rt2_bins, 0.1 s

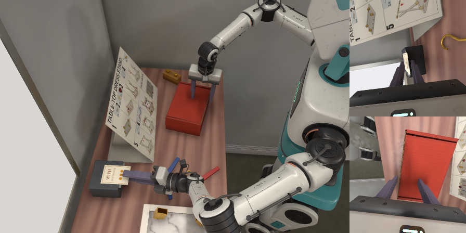R 493 -108 92, 2 0 -100, 99 15 2, 70. L 606 361 78, 96 15 -24, -23 -8 -97, 22. Base. Camera 238 754 1066, 26 -57 -78, -91 -41 0

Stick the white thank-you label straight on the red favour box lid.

0 128 128 128 128 128 128 116 129 128 128 128 128 128 254 128 128 128
